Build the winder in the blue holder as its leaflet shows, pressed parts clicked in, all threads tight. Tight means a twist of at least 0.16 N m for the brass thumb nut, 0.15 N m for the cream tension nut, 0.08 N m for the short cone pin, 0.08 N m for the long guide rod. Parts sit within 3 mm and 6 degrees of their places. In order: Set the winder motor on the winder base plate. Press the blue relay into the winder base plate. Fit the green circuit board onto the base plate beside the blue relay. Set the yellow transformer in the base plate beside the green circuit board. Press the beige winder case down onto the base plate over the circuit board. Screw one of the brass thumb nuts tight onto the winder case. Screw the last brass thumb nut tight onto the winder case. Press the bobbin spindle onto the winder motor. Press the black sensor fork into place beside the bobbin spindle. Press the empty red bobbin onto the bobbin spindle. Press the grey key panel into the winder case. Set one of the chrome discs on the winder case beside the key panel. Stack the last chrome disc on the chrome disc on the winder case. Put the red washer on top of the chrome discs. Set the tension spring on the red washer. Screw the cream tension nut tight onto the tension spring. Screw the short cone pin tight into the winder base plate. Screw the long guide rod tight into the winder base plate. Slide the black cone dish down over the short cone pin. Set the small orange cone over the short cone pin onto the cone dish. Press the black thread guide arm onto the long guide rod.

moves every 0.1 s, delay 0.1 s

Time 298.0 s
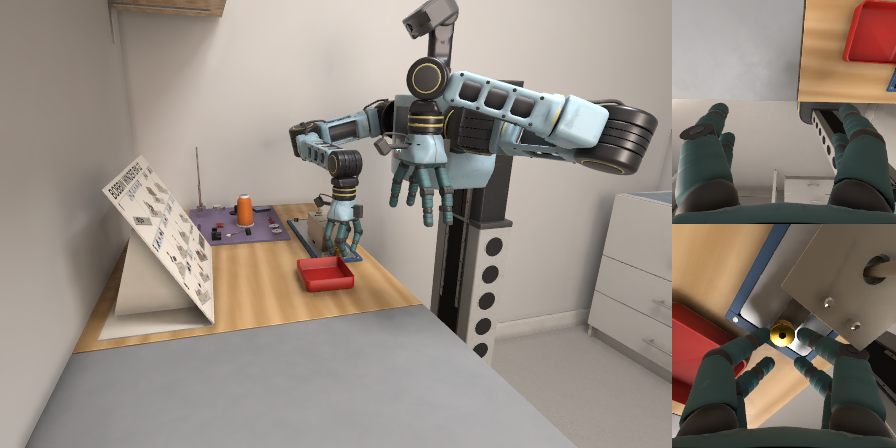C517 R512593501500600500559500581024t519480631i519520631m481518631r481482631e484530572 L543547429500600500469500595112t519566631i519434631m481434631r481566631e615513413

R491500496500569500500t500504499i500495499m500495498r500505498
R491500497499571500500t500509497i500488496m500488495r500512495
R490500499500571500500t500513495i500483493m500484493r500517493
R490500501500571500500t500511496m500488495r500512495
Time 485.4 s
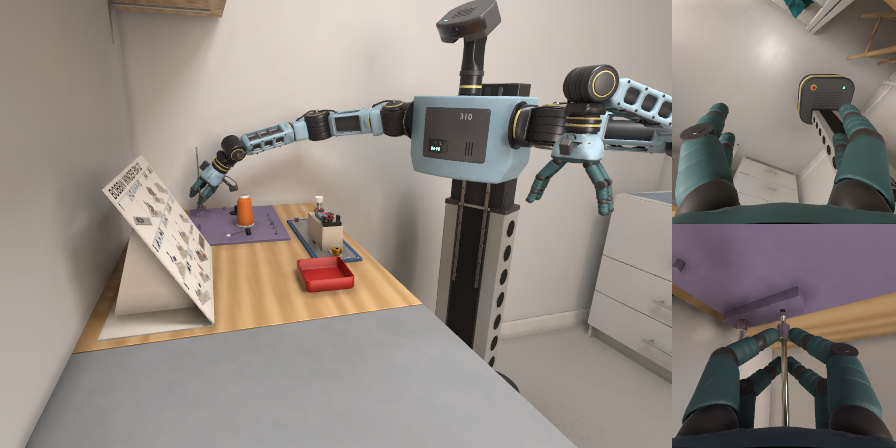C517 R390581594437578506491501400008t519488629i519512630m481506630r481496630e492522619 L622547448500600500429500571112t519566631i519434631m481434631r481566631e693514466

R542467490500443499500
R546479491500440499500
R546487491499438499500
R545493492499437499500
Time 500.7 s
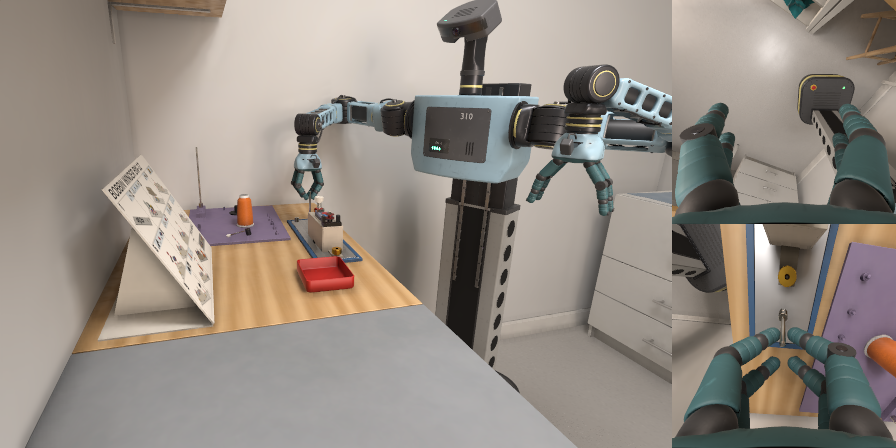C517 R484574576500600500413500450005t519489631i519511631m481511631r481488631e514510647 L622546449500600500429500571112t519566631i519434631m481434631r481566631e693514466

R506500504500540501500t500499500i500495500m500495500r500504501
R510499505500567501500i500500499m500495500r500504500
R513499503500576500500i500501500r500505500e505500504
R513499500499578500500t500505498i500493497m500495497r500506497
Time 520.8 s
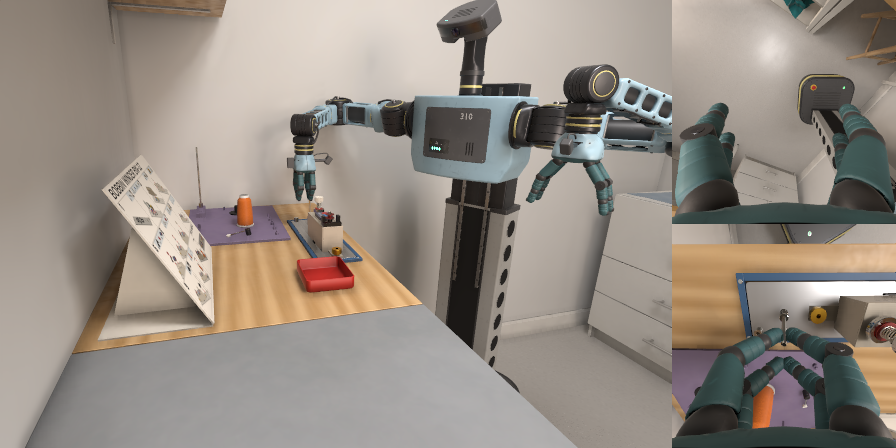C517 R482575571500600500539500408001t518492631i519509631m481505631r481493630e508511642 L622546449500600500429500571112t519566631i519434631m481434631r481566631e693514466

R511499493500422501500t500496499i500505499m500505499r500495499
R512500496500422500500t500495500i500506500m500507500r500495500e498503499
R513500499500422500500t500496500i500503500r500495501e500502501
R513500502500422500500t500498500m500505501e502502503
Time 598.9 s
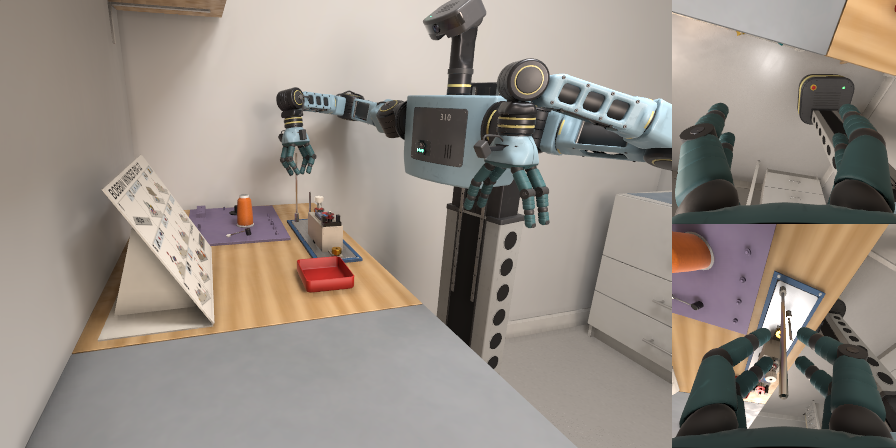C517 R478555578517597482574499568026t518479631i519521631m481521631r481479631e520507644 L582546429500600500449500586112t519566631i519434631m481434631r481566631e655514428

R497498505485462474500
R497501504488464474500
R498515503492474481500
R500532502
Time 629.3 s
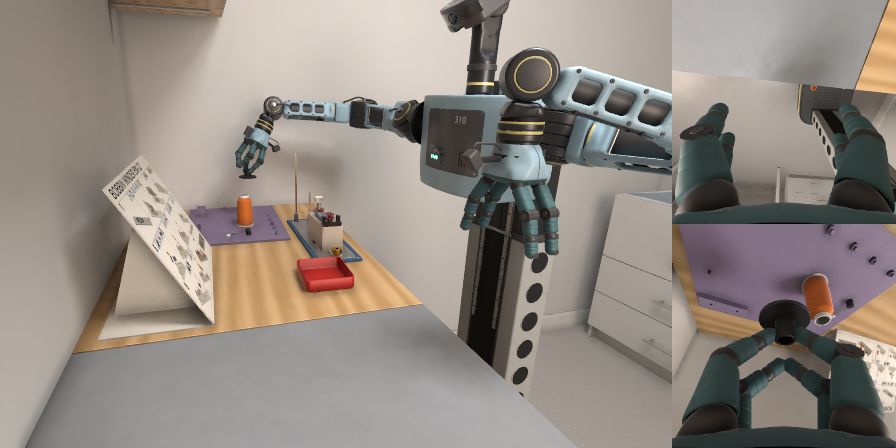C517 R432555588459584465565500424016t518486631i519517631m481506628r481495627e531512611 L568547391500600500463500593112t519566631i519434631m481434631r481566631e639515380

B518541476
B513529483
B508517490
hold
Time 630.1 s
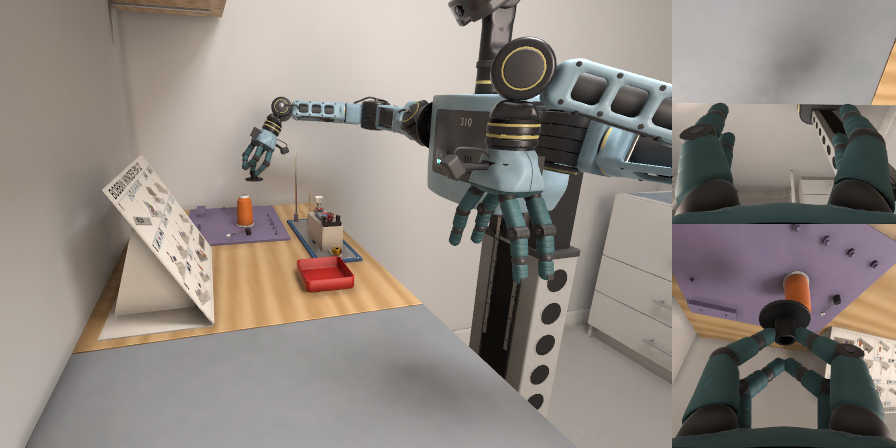C517 R438555580456584468559500419016t518486631i519517631m481506628r481495627e539512596 L558546374500600500470500595112t519566631i519434631m481434631r481566631e629515357

hold
hold
hold
R506491497500501500500
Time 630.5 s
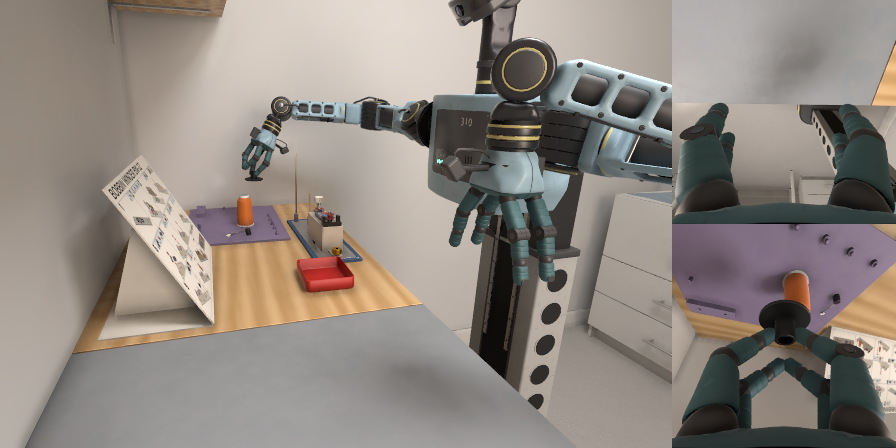C517 R438555580456584468559500419016t518485631i519517631m481506628r481495627e539512595 L558547374500600500470500595112t519566631i519434631m481434631r481566631e629515357

R511481493500502500500i500480491r500508496
R522472484500504501500
R535467476500506501500
R550466469500509500500
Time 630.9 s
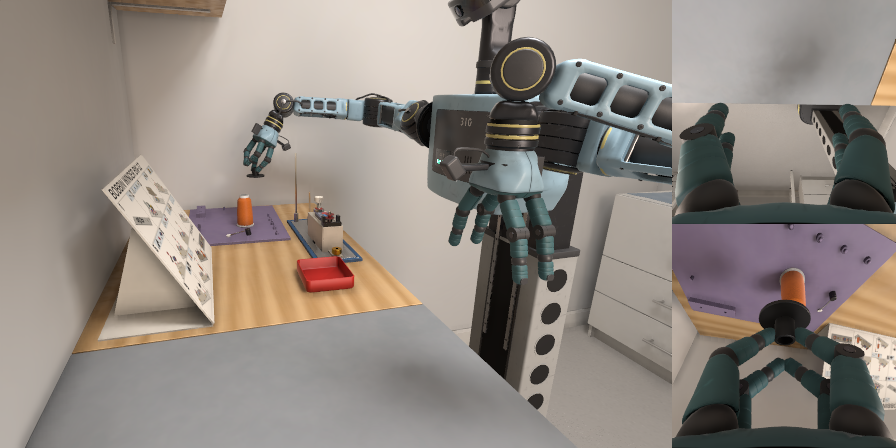C517 R440551578455584469557500418016t518485631i519517631m481506628r481495628e542508596 L558546374500600500470500595112t519566631i519434631m481434631r481566631e629515357

R562465469499511500500
R571465478499512499500e568451494
R575468492499513499500
R575482507499513499500
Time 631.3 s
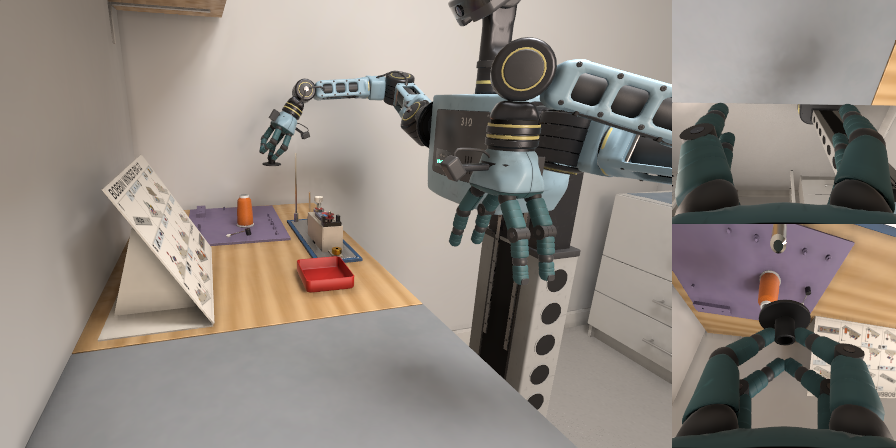C517 R457540568451584475547502412016t518485631i519517631m481506628r481495628e560489596 L558546374500600500470500595112t519566631i519434631m481434631r481566631e629514357

R570501516498512499500e576493486
R553528516498510499500e554506491
R533549511499508499500e529509497
R515558506
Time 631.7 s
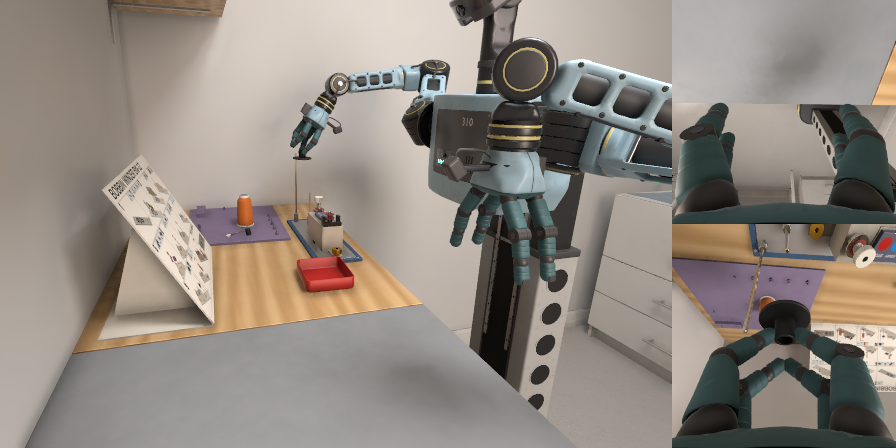C517 R480537570448583482534501406016t518485631i519517631m481506628r481495628e584484590 L558547374500600500470500595112t519566631i519434631m481434631r481566631e629515357

R506556502500503499500
R502545501
R502533500
R502520500
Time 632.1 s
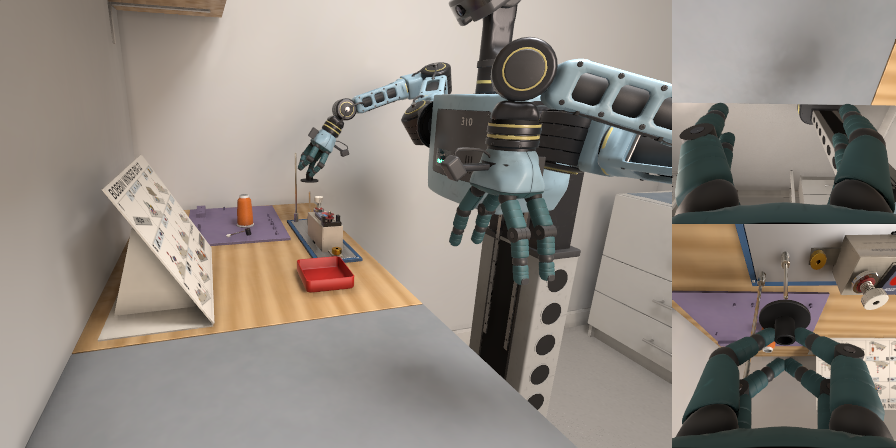C517 R483554572447583484530500405016t518485631i519517631m481506628r481495628e584485591 L558546374500600500470500595112t519566631i519434631m481434631r481566631e629514357

R501510500
R501504500
hold
hold
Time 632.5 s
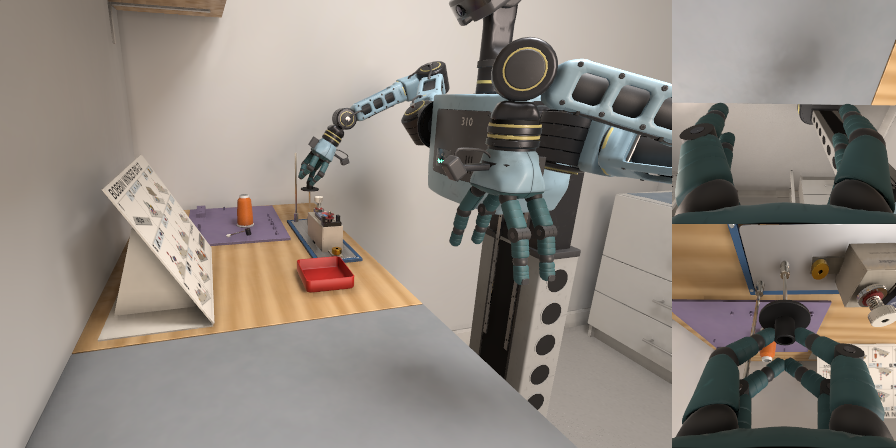C517 R484561572447584484529500404016t518485631i519517631m481506628r481495628e582484591 L558546374500600500470500595112t519566631i519434631m481434631r481566631e629514357

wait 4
R500501499500500499500
R500504499
R500514499
R500525499
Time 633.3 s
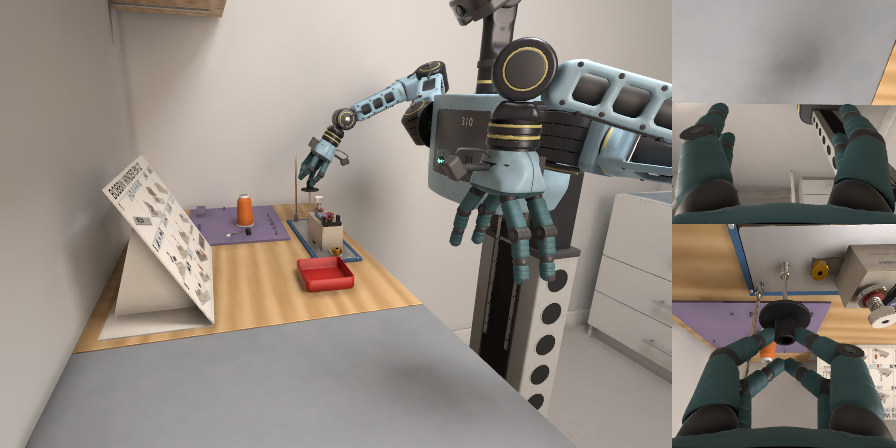C517 R484561572448584484529500404016t518485631i519517631m481506628r481495628e581484592 L558546374500600500470500595112t519566631i519434631m481434631r481566631e629514357

R501533500
R501536500e480504505
R501536500
R501535500
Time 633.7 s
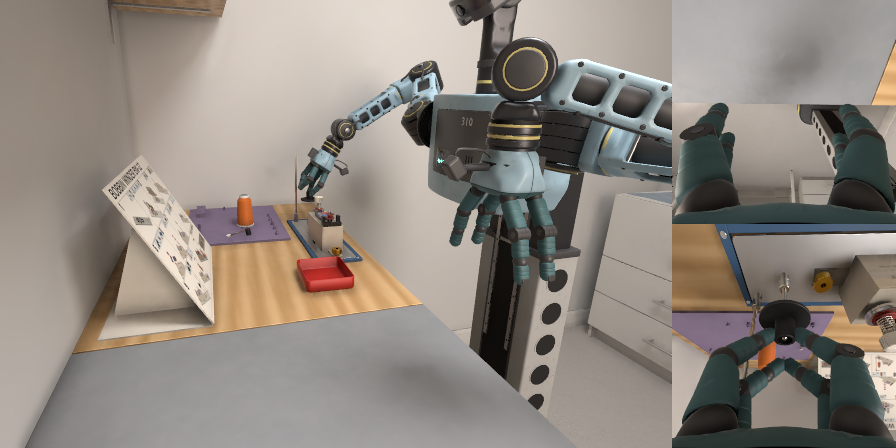C517 R483571571448584484529500404016t518485631i519517631m481506628r481495628e576485593 L558546374500600500470500595112t519566631i519434631m481434631r481566631e629514357

R501526500
R502517500
R501508500
hold
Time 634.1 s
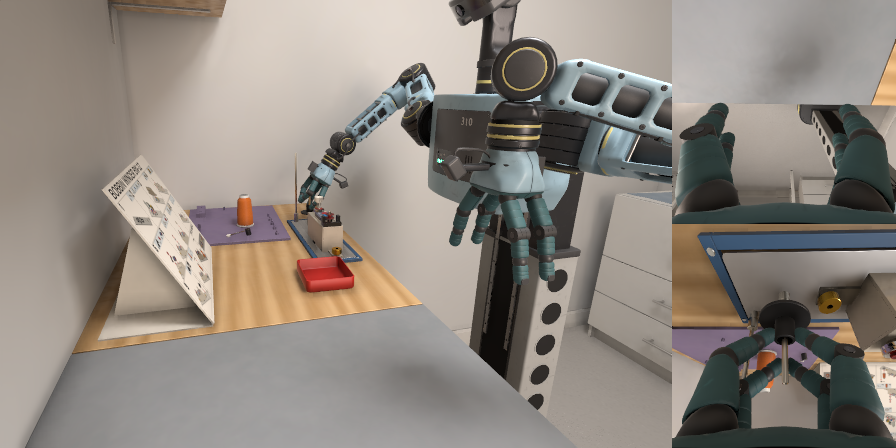C517 R483580571448584484530500404016t518485631i519517631m481506628r481495628e570486595 L558546374500600500470500595112t519566631i519434631m481434631r481566631e629514357

R501501500
hold
hold
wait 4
R500500500
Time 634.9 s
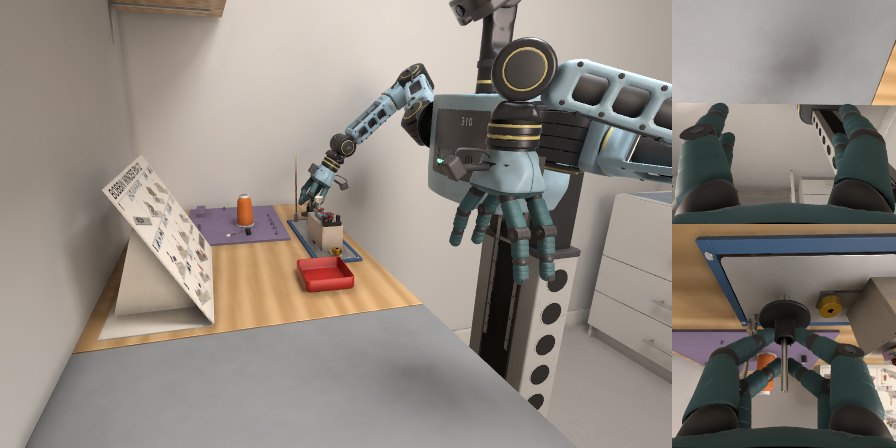C517 R484581571448584484529500404016t518485631i519517631m481506628r481495628e570487595 L558546374500600500470500595112t519566631i519434631m481434631r481566631e629514357

R500501501
R500502501
R501503501
R501503500
R501503500500499501500
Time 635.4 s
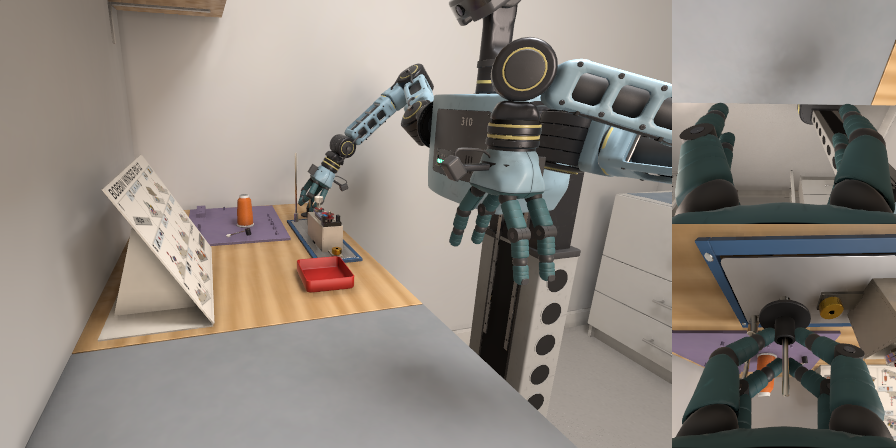C517 R484582572448584484529500404016t518485631i519517631m481506628r481495628e569487595 L558546374500600500470500595112t519566631i519434631m481434631r481566631e629514357

R501503500
hold
R501501500500500500500
hold
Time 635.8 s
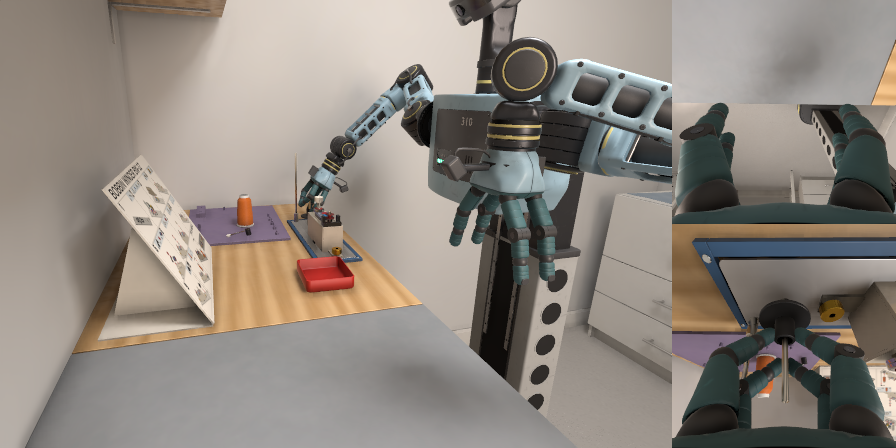C517 R484583571448584483530500405016t518485631i519517631m481506628r481495628e569487595 L558546374500600500470500595112t519566631i519434631m481434631r481566631e629514357

hold
R500500500
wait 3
R501504500
R501508500
R501514500
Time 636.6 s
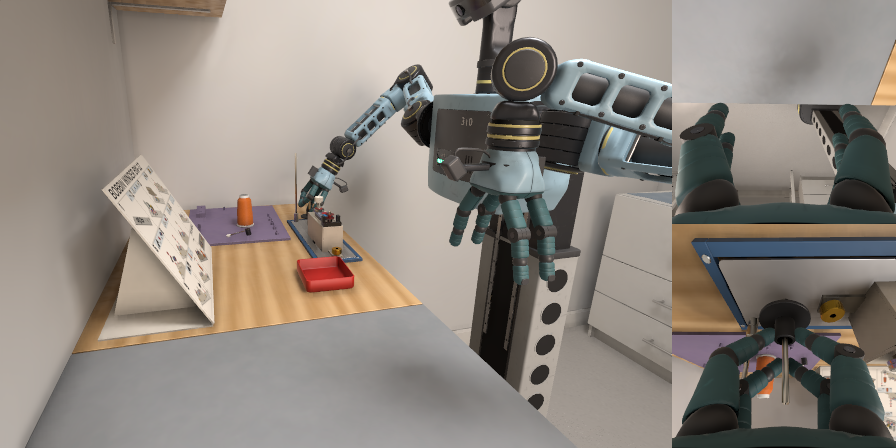C517 R483584571448584484530500405016t518485631i519517631m481506628r481495628e568488595 L558546374500600500470500595112t519566631i519434631m481434631r481566631e629514357

R501517500
R501515500
R501511500
hold
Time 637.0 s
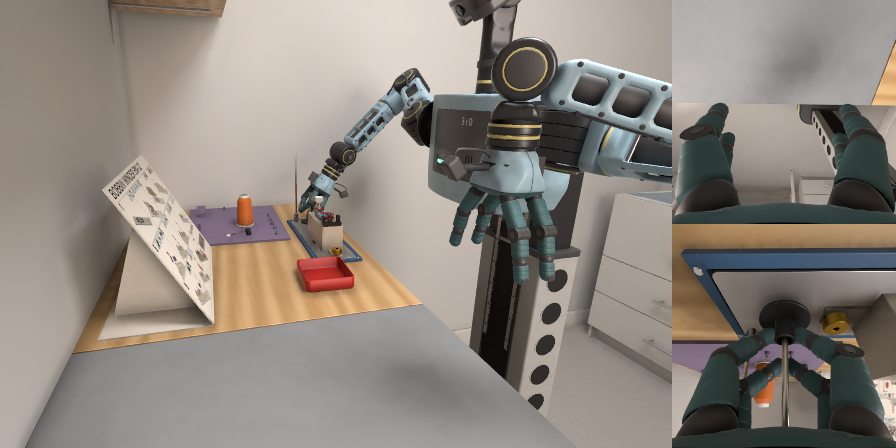C517 R484589571448584483530500405016t518485631i519517631m481506628r481495628e566491596 L558546374500600500470500595112t519566631i519434631m481434631r481566631e629514357

R501503500
hold
hold
hold
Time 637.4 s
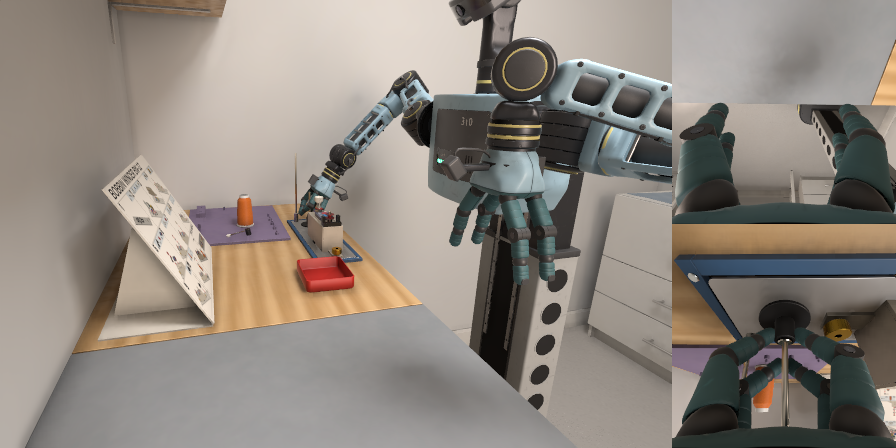C517 R484590571448584484530500405015t518485631i519517630m481506628r481495628e566492597 L558546374500600500470500595112t519566631i519434631m481434631r481566631e629514357

Rt500508497i500485494m500495497r500506497
Rt500503499i500495498m500498499r500502499
Rt500499500i500501500m500501500r500499500
Rt500497500i500503500m500503500r500497500
Rt500495500i500505500m500505500r500495500
Rt500492500i500509500m500511502r500488502
Rt500494500i500506501m500512503r500487503
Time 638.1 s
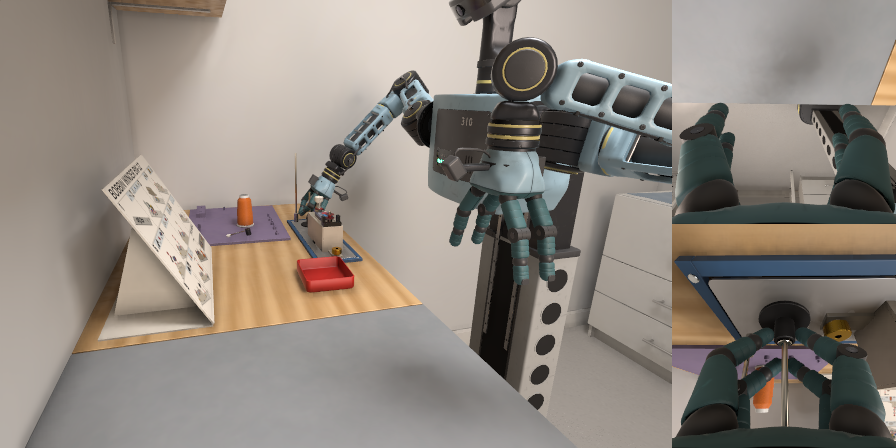C517 R484590571448584484530500405022t518482631i519520631m481509628r481492628e566492597 L558546374500600500470500595112t519566631i519434631m481434631r481566631e629514357

Rt500497500i500501501m500510503r500489503
Ri500498500m500507502r500493502
Ri500498500
hold
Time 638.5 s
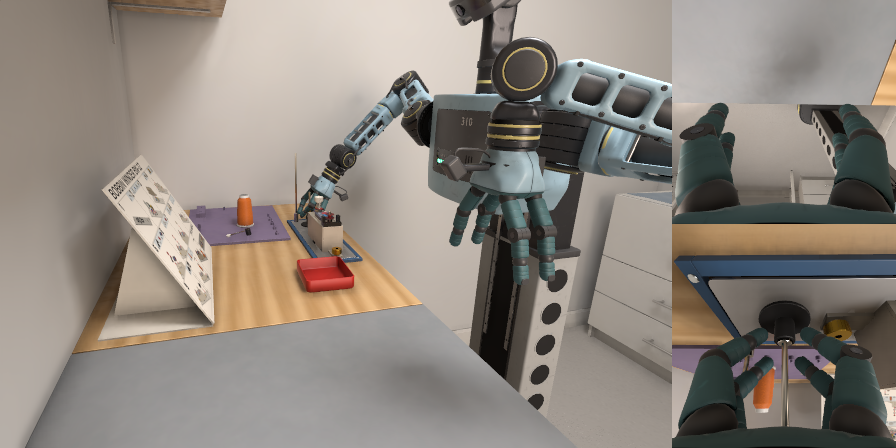C517 R484590571448584484530500405032t518476631i519524631m481521631r481479631e566492597 L558546374500600500470500595112t519566631i519434631m481434631r481566631e629514357

hold
Rm500501500r500499500e503504501
R501500500500501500500e511512504
Re517520506
Re519525506
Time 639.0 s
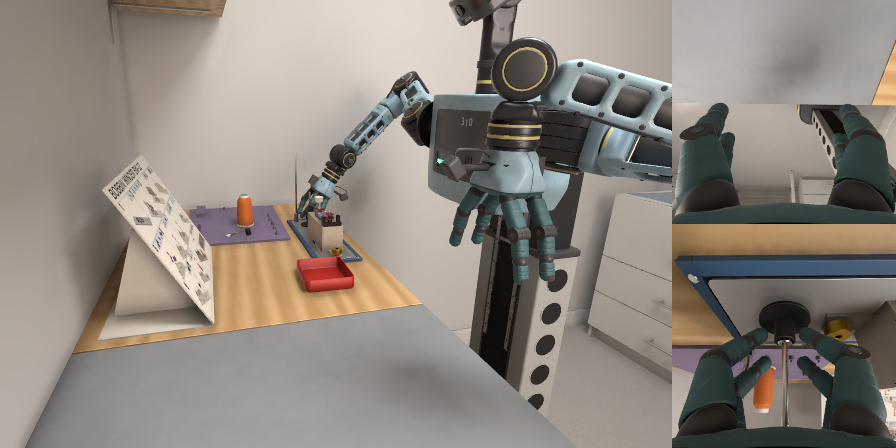C517 R484590571448584484530500405031t518476631i519523631m481523631r481477631e567493597 L558546374500600500470500595112t519566631i519434631m481434631r481566631e629514357

Re518527505
Re518529504
Re518531503
Re518530502
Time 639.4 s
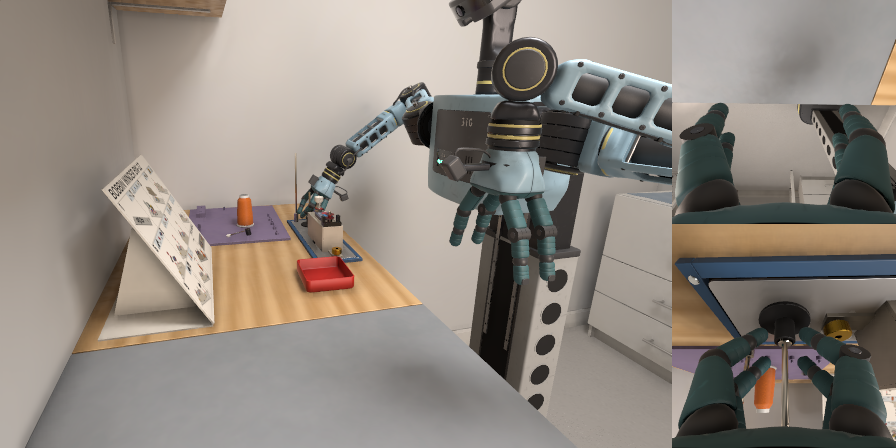C517 R484590571448584484529500404031t518476631i519523631m481523631r481477631e573502599 L558546374500600500470500595112t519566631i519434631m481434631r481566631e629515357

hold
hold
hold
hold
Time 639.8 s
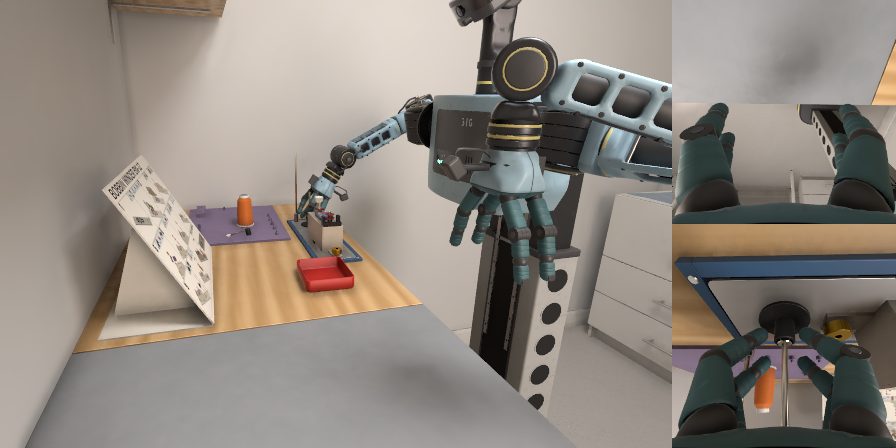C517 R484590571448584484529500404031t518476631i519523631m481523631r481477631e578509599 L558546374500600500470500595112t519566631i519434631m481434631r481566631e629515357

R511493504e515498497
R523485508500500499500t500495500i500506500m500506500r500494500
R534471512501501497500t500488500i500513500m500513500r500487500
R536458512502502494500i500512500
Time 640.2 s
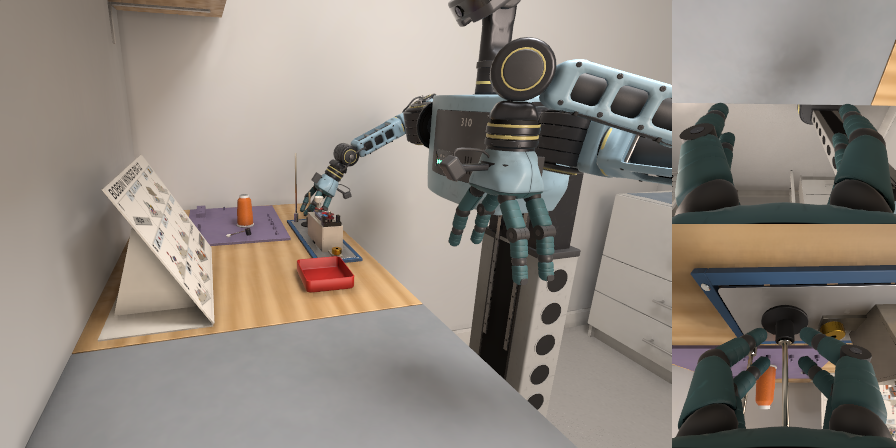C517 R488588573448584484529500404036t518473631i519526631m481526631r481474631e581508598 L558546374500600500470500595112t519566631i519434631m481434631r481566631e629515357

R525443508504506485500
R512432504507510475500e492481500
R502426500508513467500
R497423498508514465500
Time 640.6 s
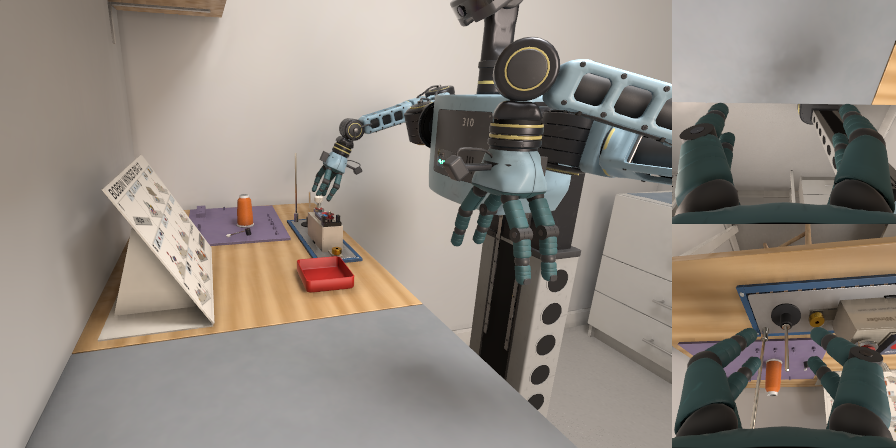C517 R496570576463593492522500402055t518464631i519536631m481536631r481464631e590501594 L559546374500600500470500595112t519566631i519434631m481434631r481566631e629515357

R494420497506512469500
R491417496504509475500e434502507
R477423495502506484500e431504502
R463436493e430504497
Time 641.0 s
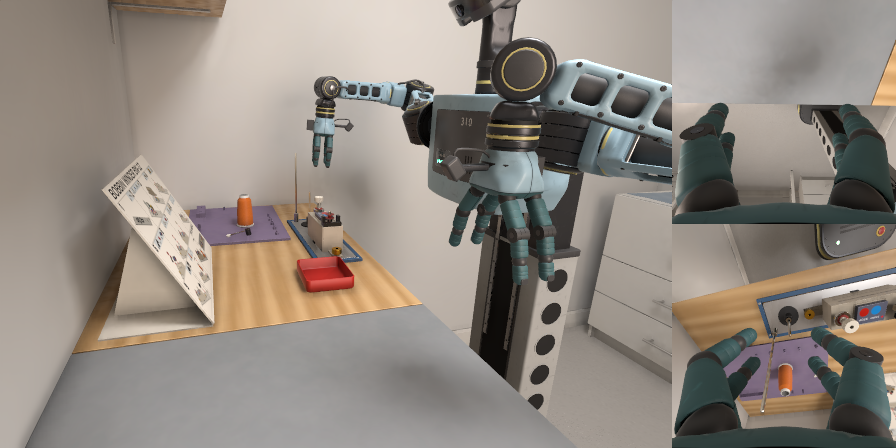C517 R495544576495600500509501400056t518464631i519536631m481536631r481464631e572498598 L558547374500600500470500595112t519566631i519434631m481434631r481566631e629515357

R459462493e439502493
R464485493e455506493
R472500495e467509494
R476505496e473513495
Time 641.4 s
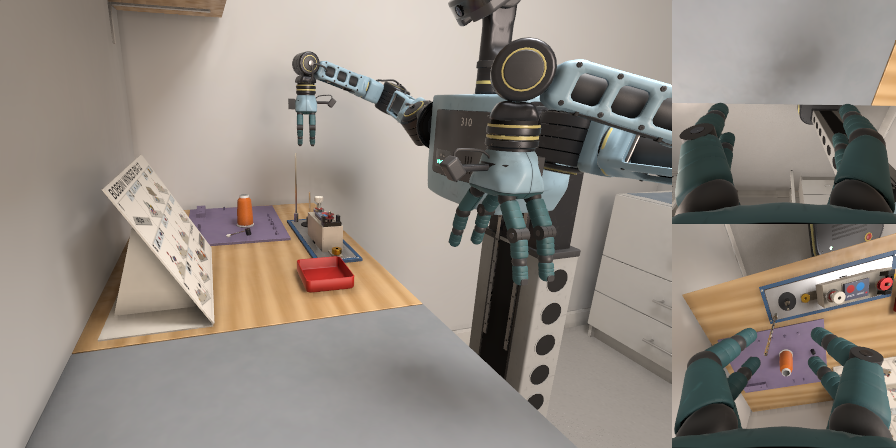C517 R482531574501600500507500400056t518464631i519536631m481536631r481464631e552500598 L558547374500600500470500595112t519566631i519434631m481434631r481566631e629515357

R477506497e472517494
R478507500499501500500e479509494
R476508499e489479491
R467511496500500500500e488454483
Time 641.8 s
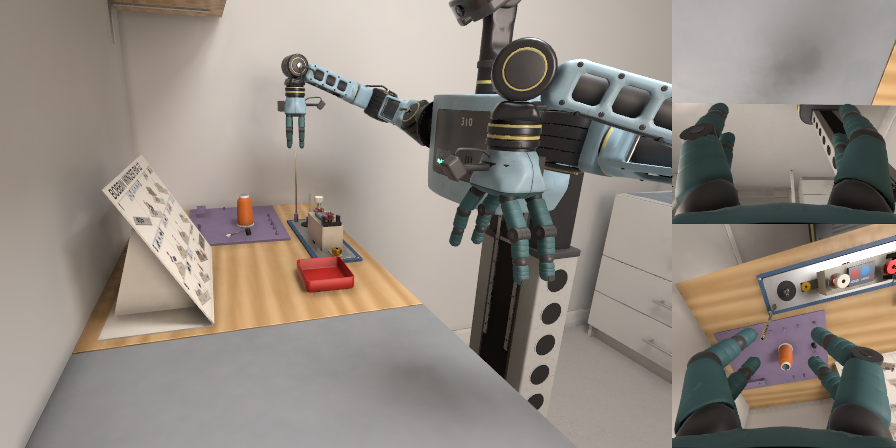C517 R475533574501600500507500400056t518464631i519536631m481536631r481464631e543504596 L558547374500600500470500595112t519566631i519434631m481434631r481566631e629514357

R456515492e478440471
R446519489e464450461
R435527488
R430535489
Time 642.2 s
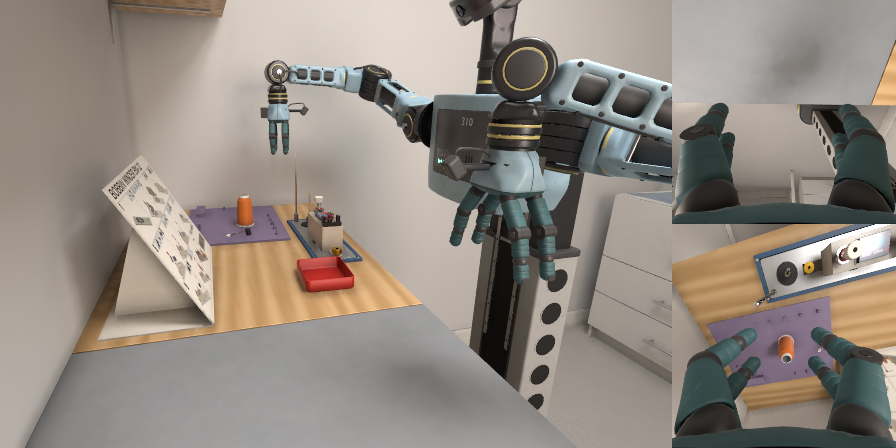C517 R463538573503600500507500400056t518464631i519536631m481536631r481464631e536488589 L558546374500600500470500595112t519566631i519434631m481434631r481566631e629514357

R433545490
R443552492
R460554494
R474552496
